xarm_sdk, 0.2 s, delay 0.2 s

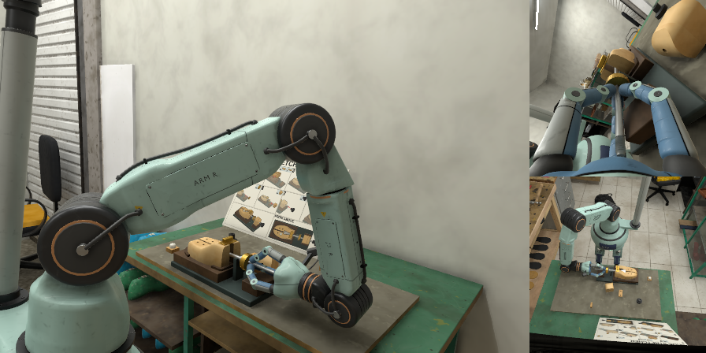R 364 3 81, 0 100 -3, -1 -3 -100, 5, tips 0 -11 143, 10 5 143, -7 4 143. Base. Camera -269 -555 465, 75 64 -20, 66 -75 5
arm.set_servo_cartesian([364.1, 3.4, 81.0, -91.7, 0.3, 0.3])
arm.set_gripper_position(27)
arm.move_thumb(0.0, -11.1, 143.4)
arm.move_index(10.1, 4.9, 142.8)
arm.move_middle(-7.3, 4.2, 142.9)
base.move(0.0, 0.0, 0.0)

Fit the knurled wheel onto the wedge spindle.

arm.set_servo_cartesian([363.5, 9.7, 81.3, -91.6, 0.5, 0.2])
arm.set_gripper_position(125)
arm.move_thumb(0.0, -18.2, 146.6)
arm.move_index(16.7, 10.3, 147.7)
arm.move_middle(-15.8, 9.0, 147.2)
base.move(0.0, -0.1, 0.0)
